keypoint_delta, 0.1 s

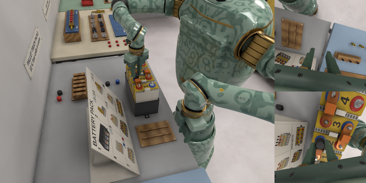R 0 571 748, -1 100 0, 76 0 65, 25. L 168 557 388, 0 100 0, 24 0 -97, 32. Base. Camera 772, 1 68 74, 100 -1 0

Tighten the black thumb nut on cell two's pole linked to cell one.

R501500502515501523485501473 L500500500 B500500500
